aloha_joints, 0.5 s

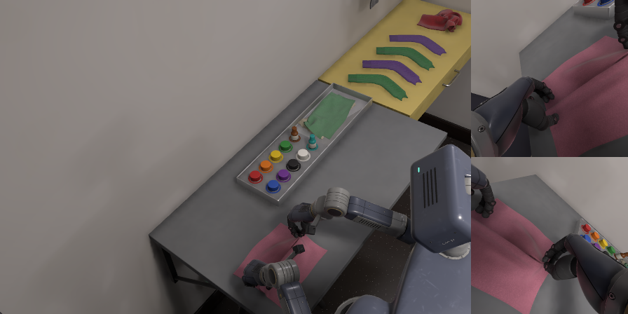R joints 38 21 -60 103 9 -78 22, 491 -114 843, -2 5 -100, 99 11 -1, 0, tips 15 44 123, 23 54 125, 5 54 124, -10 43 56, -22 42 51. L joints 32 17 -61 100 -2 -75 33, 485 84 817, 0 -5 -100, -100 1 0, 32, tips 15 -24 124, 24 -70 126, 6 -71 125, -10 -40 66, -22 -39 59. Torso joints 581. Base. Camera -89 630 2207, 52 -46 -72, -74 -66 -11
[0.556, 0.295, -1.057, 1.751, -0.029, -1.309, 0.569, 0.33, 0.015, -0.024, 0.124, 0.024, -0.070, 0.126, 0.006, -0.071, 0.125, -0.010, -0.040, 0.066, -0.022, -0.039, 0.059, 0.666, 0.368, -1.047, 1.800, 0.161, -1.358, 0.376, 0.00, 0.015, 0.044, 0.123, 0.023, 0.054, 0.125, 0.005, 0.054, 0.124, -0.010, 0.043, 0.056, -0.022, 0.042, 0.051, 0.581, 0.000, 0.000, 0.000]

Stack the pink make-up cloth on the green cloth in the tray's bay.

[0.563, 0.281, -1.060, 1.757, -0.038, -1.307, 0.564, 0.17, 0.015, -0.032, 0.124, 0.024, -0.060, 0.125, 0.006, -0.063, 0.125, -0.010, -0.040, 0.067, -0.021, -0.039, 0.060, 0.666, 0.368, -1.047, 1.800, 0.161, -1.358, 0.376, 0.00, 0.018, 0.058, 0.117, 0.022, 0.044, 0.121, 0.006, 0.049, 0.121, -0.010, 0.043, 0.056, -0.022, 0.042, 0.051, 0.581, 0.000, 0.000, 0.000]
